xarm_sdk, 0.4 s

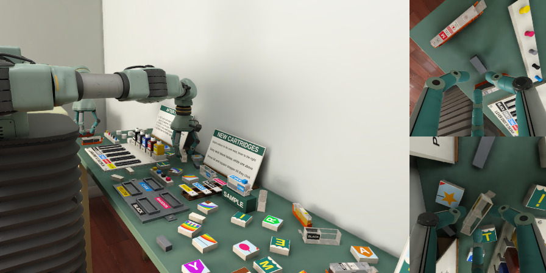R 617 30 30, 0 0 -100, -92 38 0, 45, tips 0 -31 146, 27 15 147, -27 15 147. L 348 415 49, 0 -9 -100, 100 0 0, 32, tips 0 24 146, 21 -12 146, -21 -12 146. Base. Camera 64 -918 390, 55 79 -26, 83 -56 5
right.set_servo_cartesian([616.9, 30.2, 30.0, 179.9, -0.2, -112.5])
right.set_gripper_position(272)
right.move_thumb(0.0, -30.9, 146.5)
right.move_index(26.6, 15.2, 146.6)
right.move_middle(-26.6, 15.2, 146.6)
left.set_servo_cartesian([347.9, 414.5, 48.6, -179.8, 5.3, 90.0])
left.set_gripper_position(192)
left.move_thumb(0.0, 24.0, 146.1)
left.move_index(21.1, -12.2, 146.4)
left.move_middle(-20.6, -12.1, 146.5)
base.move(0.0, 0.0, 0.0)

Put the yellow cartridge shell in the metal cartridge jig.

right.set_servo_cartesian([616.9, 30.0, 30.1, 179.9, -0.2, -112.5])
right.set_gripper_position(192)
right.move_thumb(0.0, -22.9, 146.5)
right.move_index(20.3, 11.0, 146.6)
right.move_middle(-20.3, 11.0, 146.7)
left.set_servo_cartesian([347.9, 414.6, 48.5, -179.8, 5.3, 90.0])
left.set_gripper_position(195)
left.move_thumb(0.0, 24.1, 146.1)
left.move_index(21.4, -12.3, 146.6)
left.move_middle(-20.8, -12.4, 146.6)
base.move(-0.1, -0.1, 0.0)
